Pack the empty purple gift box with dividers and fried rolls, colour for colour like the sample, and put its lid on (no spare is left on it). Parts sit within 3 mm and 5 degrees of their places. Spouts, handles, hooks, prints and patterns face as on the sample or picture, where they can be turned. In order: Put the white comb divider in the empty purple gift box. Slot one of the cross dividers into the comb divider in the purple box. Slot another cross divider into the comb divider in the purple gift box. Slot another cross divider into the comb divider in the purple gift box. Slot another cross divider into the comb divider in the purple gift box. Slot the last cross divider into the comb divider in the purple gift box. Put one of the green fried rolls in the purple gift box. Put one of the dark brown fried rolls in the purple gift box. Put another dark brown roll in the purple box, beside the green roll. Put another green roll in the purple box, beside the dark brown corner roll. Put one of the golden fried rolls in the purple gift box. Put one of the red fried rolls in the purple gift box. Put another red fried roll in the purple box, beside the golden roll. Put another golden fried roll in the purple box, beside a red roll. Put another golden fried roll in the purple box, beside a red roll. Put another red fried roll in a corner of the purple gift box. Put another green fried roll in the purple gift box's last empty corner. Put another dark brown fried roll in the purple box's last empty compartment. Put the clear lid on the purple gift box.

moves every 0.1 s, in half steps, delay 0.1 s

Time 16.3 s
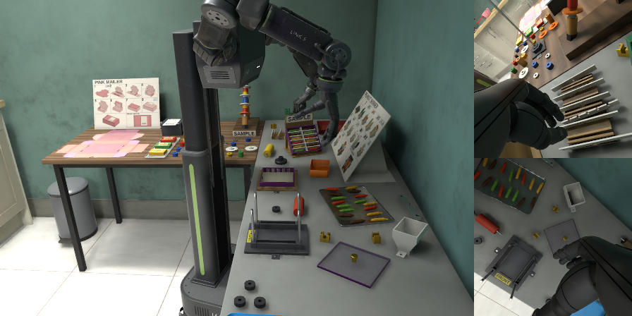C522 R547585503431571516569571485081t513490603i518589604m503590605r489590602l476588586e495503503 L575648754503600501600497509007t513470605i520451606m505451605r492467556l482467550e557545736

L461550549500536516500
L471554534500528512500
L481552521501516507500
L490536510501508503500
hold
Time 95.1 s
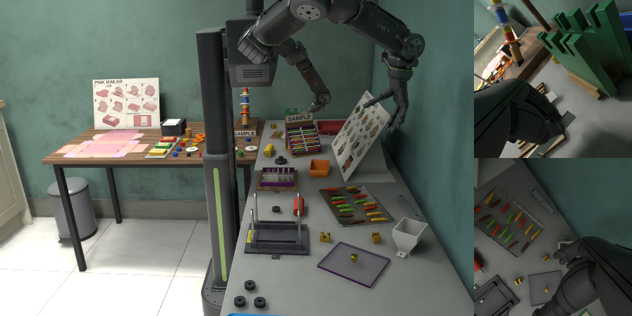C522 R598585521429571497571571504081t513490603i518589604m503590605r489590602l476588586e547503507 L583665765495600502594506465000t513465604i517455605m505457605r492466551l483467546e567567732

L407426462r500500498l500500498
L390448454499494502500
L382460452498494503500
L379468450498494503500t503469482r500499498l500499499
L379472450498494503500
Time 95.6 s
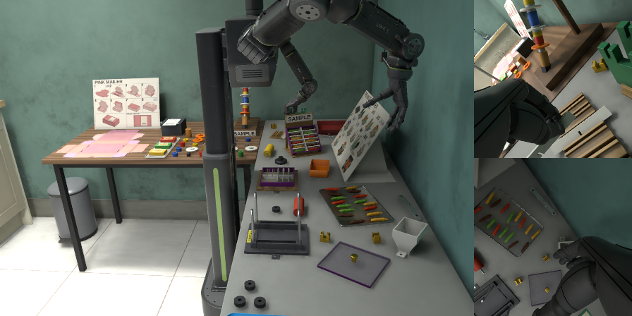C522 R597585521429571497571571504081t513490603i518589604m503590605r489590602l476588586e547503507 L562652756495600502594506468000t513465604i517455605m505457605r492467549l482467544e549548746

L379474446
L383474439498494503500
L392476428498494503500
L403480416498494503500t503469482r499499499l500499499
L419484399499494502500
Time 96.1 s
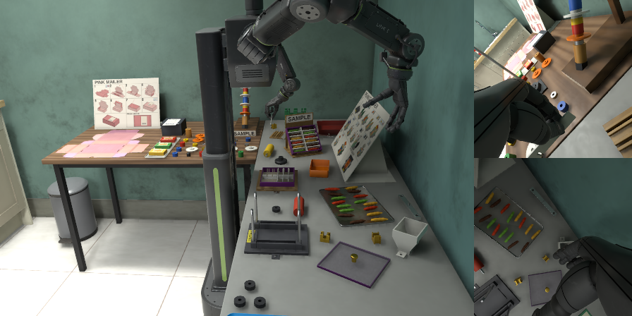C522 R597585521429571497571571504081t513490603i518589604m503590605r489590602l476588586e547503507 L537646743493600501596507471000t513465604i517455605m505457605r492466548l482466543e536539750

L437486387499494502500
L457492377498494503500
L473496372498494503500
L487500369498494503500
L494502368497494501500
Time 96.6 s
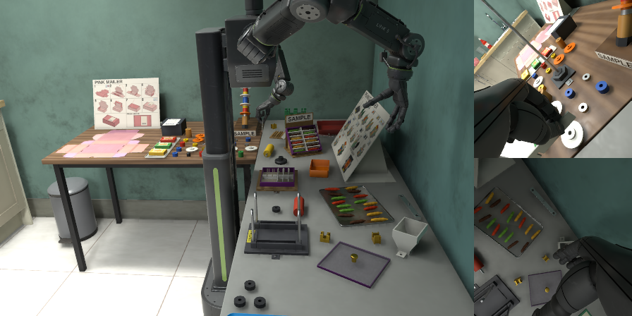C522 R597585521430571497571571504081t513490603i518589604m503590605r489590602l476588586e547503507 L526644718492600501597508475000t513465604i517455605m505457605r491465547l482465543e538541749

L498506368496494503500t502469482r500499500e587578464
L501508368e595586450
L505510368499494502500
L505512368499494502500e593590424
L507516369499494502500e586588413
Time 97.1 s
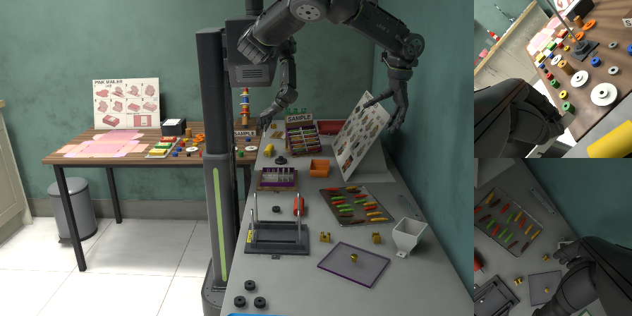C522 R598585521430571497571571504081t513490603i518589604m503590605r489590602l476588586e547503507 L526645689491600500597509479000t512465604i517455605m505457605r491464547l482465543e556559741

L509518370499496502500e577586403
L509520370498494503500e564582398
L510520368e554576395
L512520369497494501500e548566389
L511520371497494501500e544554385
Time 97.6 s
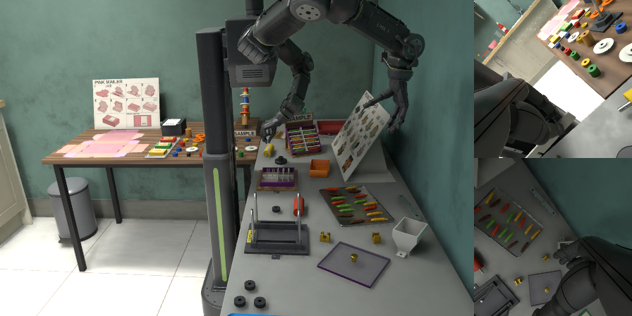C522 R597585521430571497571571504081t513490603i518589604m503590605r489590602l476588586e547503507 L528649660489599499598511482000t512465604i517455605m505457605r491464547l482465543e573578720

L511524378t501469482i499516492e535546389
L510528389497496501500
L508536408497496501500
L504544427i498514493
L503550454
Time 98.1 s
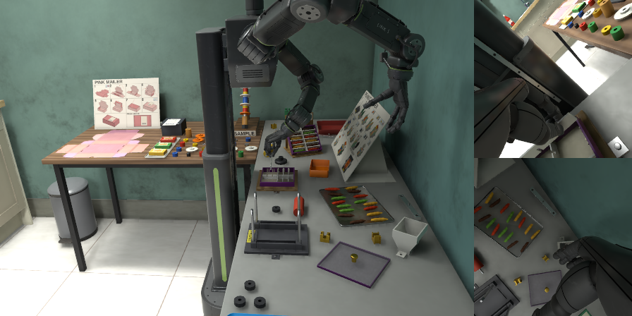C522 R597585521430571497571571504081t513490603i518589604m503590605r489590602l476588586e547503507 L530656635488599498598512486000t511465604i519455605m506456606r491464547l482465543e579589696

L500548475498498499500
L500534491t503470483i499516492m498517489
hold
Li499515493
Li497509496m498518488
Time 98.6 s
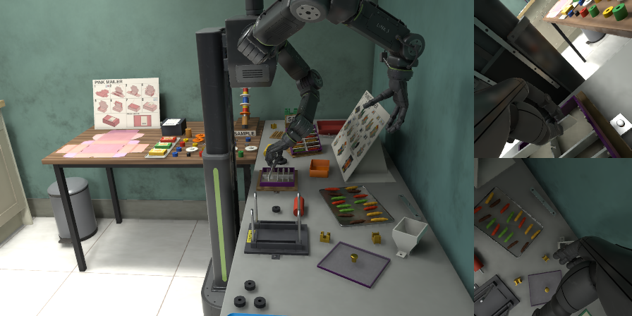C522 R597585521430571497571571504081t513490603i518589604m503590605r489590602l476588586e547503507 L531664630488599498598512486000t510465604i521457604m506455606r491464547l482465543e577593689

hold
Lt505470483i498513494m498519488
Li497511494
L498500503
Li499515493
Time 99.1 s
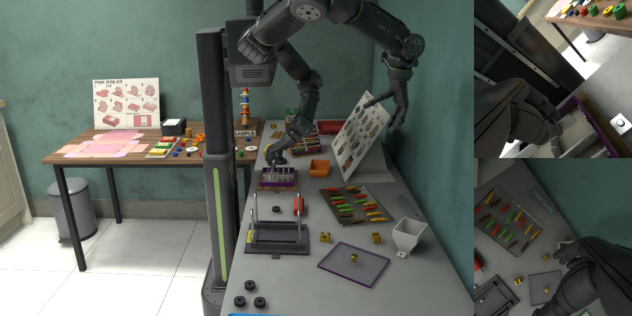C522 R597585521430571497571571504081t513490603i518589604m503590605r489590602l476588586e547503507 L531664630488599498598511487000t510465604i517455604m505455606r491464547l482465543e577593689

L498500503
Li498513494
Li497509495m498519487
Lt505470483i498512494
Li500517492
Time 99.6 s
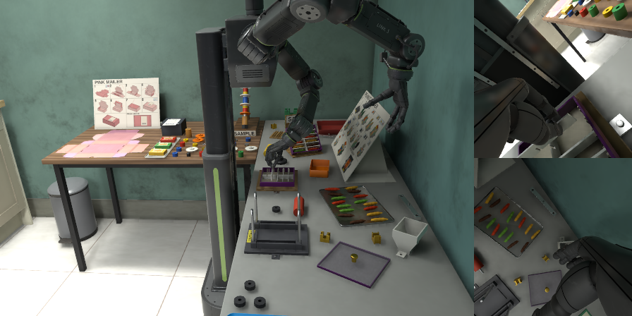C522 R597585521430571497571571504081t513490603i518589604m503590605r489590602l476588586e547503507 L531664630488599498598512486000t510465604i517455605m505455606r491464547l482465543e577593690

L500502504498500503500i499515493
L500506512495498509500
L501508514493496512500
L503512515492496509500i500516491m498518488
L500510512493496508500
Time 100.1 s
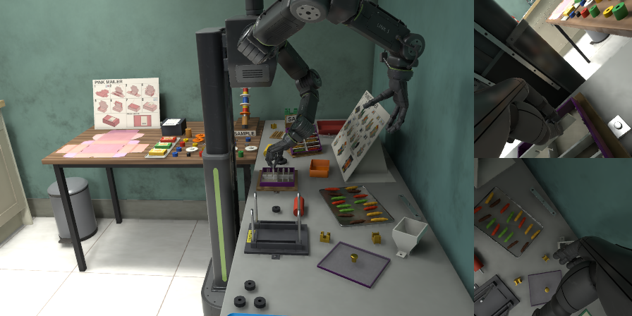C522 R597585521430571497571571504081t513490603i518589604m503590605r489590602l476588586e547503507 L531665632483598495598516487000t511465604i515455605m505456605r491464547l482465543e576593692

L500508509
L499506506499500502500i498512494
L500504504503500499500i498510496
L500506504505500498500
L498510503508500498500
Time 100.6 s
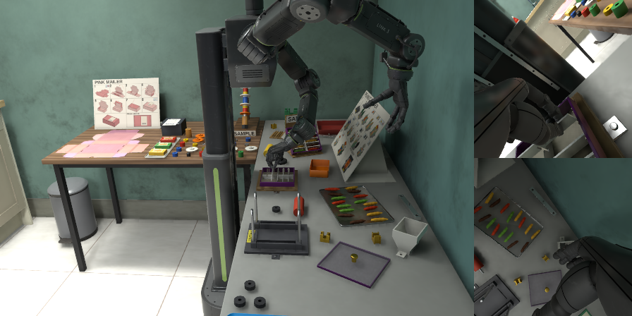C522 R597585521430571497571571504081t513490603i518589604m503590605r489590602l476588586e547503507 L531666632481598493598518488000t511465604i520456605m506456605r491464547l482465543e575593694

L498514503
L498518503505502498500
L499518506
hold
L500504504500500500500
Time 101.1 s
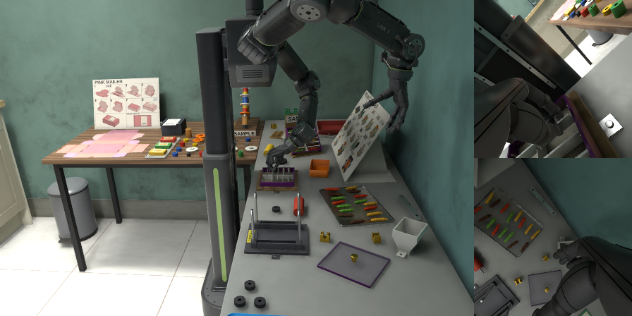C522 R597585521429571497571571504081t513490603i518589604m503590605r489590602l476588586e547503507 L531669632481598497598518489000t511465604i520456605m506456605r491464547l482465543e574594691

Lt506470483i497511495m498519488
hold
hold
L500508504
L500512504t504476489i498509496m499514492
L500512504t501492497i499503499m500505498
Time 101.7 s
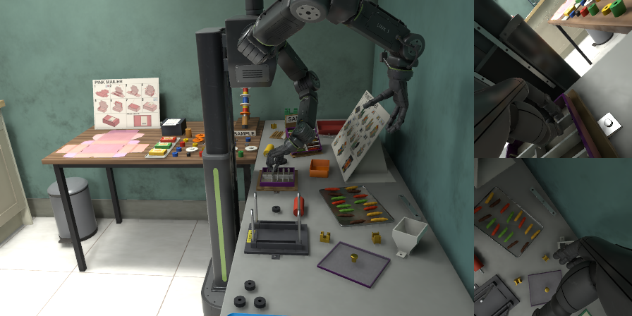C522 R597585521430571497571571504081t513490603i518589604m503590605r489590602l476588586e547503507 L531670632481598497598518489000t511465604i520455605m505455606r491464547l482465543e574595691

Lt500501500i500499500m500499500
Lt500501500
Lt500502500i500498500m500499500
Lt501502500i500498500m500498500
Lt501503500i500497500m500497499
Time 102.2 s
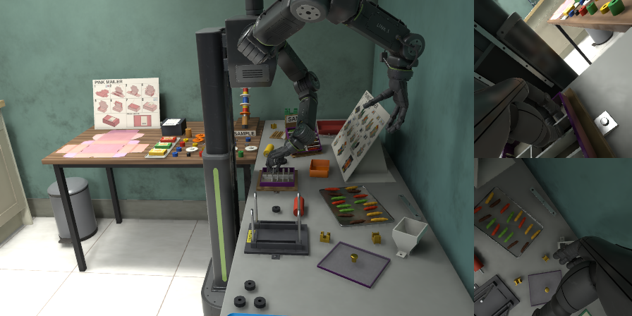C522 R597585521429571497571571504081t513490603i518589604m503590605r489590602l476588586e547503507 L531671633481598497598518489002t511467604i521453605m505453606r491464547l482465543e574595690

hold
Li500499500
Lt500503500i500501500
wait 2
Lt499504500
Lt499504501
Lt499505501
L499500502
L499496502
L499480502t499505501
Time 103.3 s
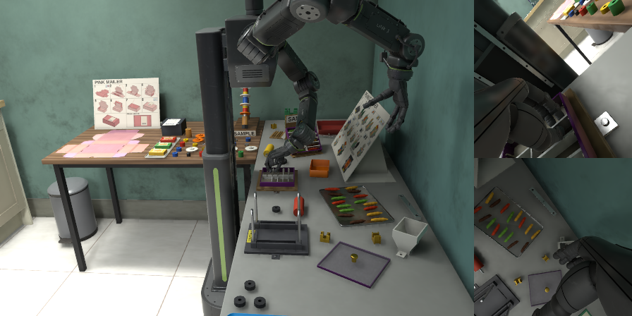C522 R597585521430571497571571504081t513490603i518589604m503590605r489590602l476588586e547503507 L531671633481598497598518489005t511469603i521452605m505450605r491464547l482465543e574595690

L500458504
L496430519t499503501
L494410540499502497500t501502500i499496500m500497500r500500503l500501503
L488416574498504495500t502507500i499490500m500491500r500501503
L487432601499504493500t502512500i499485500m500486500r500502506l501502505
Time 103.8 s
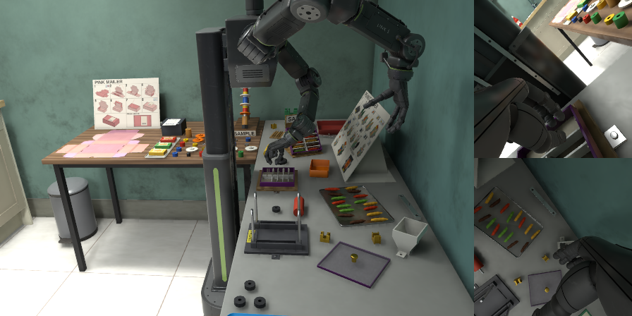C522 R598585521429571497571571504081t513490603i518589604m503590605r489590602l476588586e547503507 L531660635482598497598517488011t510474604i521451605m505449605r491464548l482465543e577591696

L485454620500506491500t501515500i500483500m500484500r500501503l500500503e490440604
L483468628500506491500r500500503l500500502e477436606
L482476630500506491500r500500502l500500501
L481478632500506491500t500503500r500501502l500500501
L481480632500506491500r500500502
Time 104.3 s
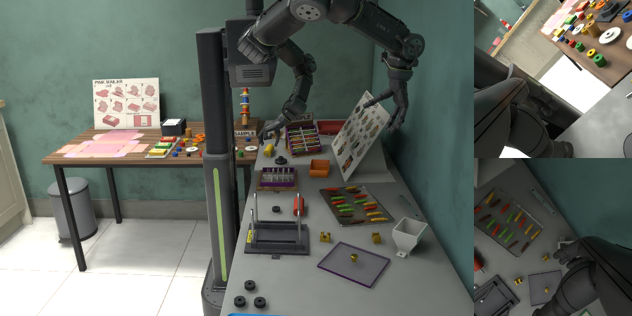C522 R597585521429571497571571504081t513490603i518589604m503590605r489590602l476588586e547503507 L529650660489599496598510485046t512490604i520431605m505431605r492466553l482466548e574578719

L481480632499508490500r500500501l500500501
L484484631500508488500r500500501
L487484630500506488500
L488486631501506489500
L491488630500506491500
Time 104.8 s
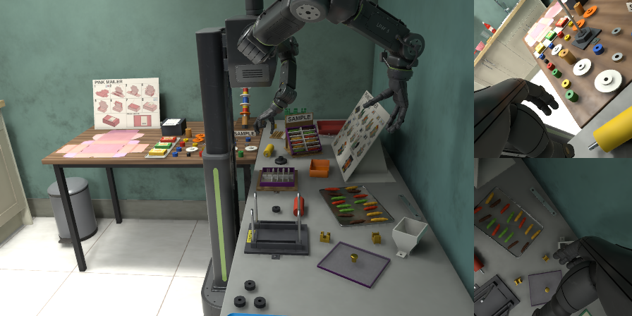C522 R597585521429571497571571504081t513490603i518589604m503590605r489590602l476588586e547503507 L526646689497600495598502480048t512491604i520431605m505431605r492466555l481466549e556559741

L495492632501508489500
L496496633501508489500
L501498633501508489500
L506500632500506488500
L520506628500506488500
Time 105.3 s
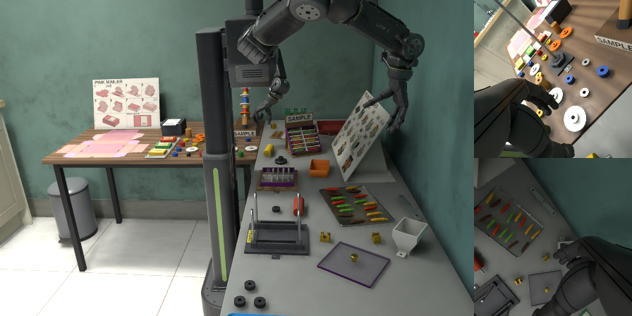C522 R597585521429571497571571504081t513490603i518589604m503590605r489590602l476588586e547503507 L526644717504600495597495475048t512491604i520431605m505431605r492466556l482466549e534538750

L533510624500508488500
L555518615500508488500
L570522604501508487500
L588528588501506487500
L598532575501506487500
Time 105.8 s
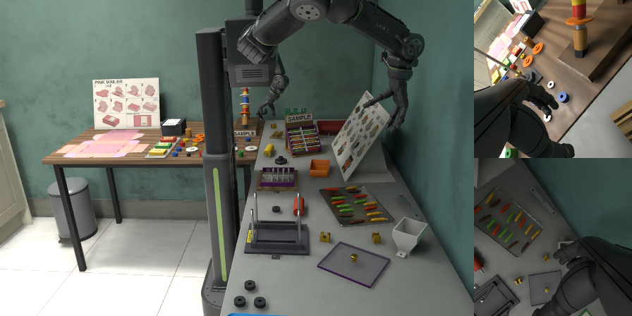C522 R597585521429571497571571504081t513490603i518589604m503590605r489590602l476588586e547503507 L535647744512599493594486470048t512491604i520431605m505431605r492466556l482466549e528532750

L604538563500506488500
L603540553500506488500
L590544544500506491500
L574546535500504491500
L549548523
